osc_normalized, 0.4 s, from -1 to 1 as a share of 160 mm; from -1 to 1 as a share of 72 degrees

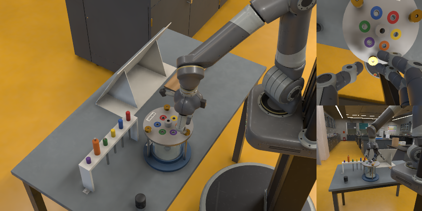R 389 170 243, 1 0 -100, -20 -98 0, 25, tips 0 -25 174, 30 25 177, 0 23 177, -30 120 161. Base. Camera 291 1197 1431, 13 -67 -73, -98 -19 0

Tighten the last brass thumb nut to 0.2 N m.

[0.131, 0.017, 0.008, -0.002, 0.005, 0.546, 0.57, 0.000, -0.022, 0.008, 0.000, 0.016, 0.005, 0.000, 0.027, 0.004, 0.000, 0.013, -0.013, 0.000, 0.000, 0.000]
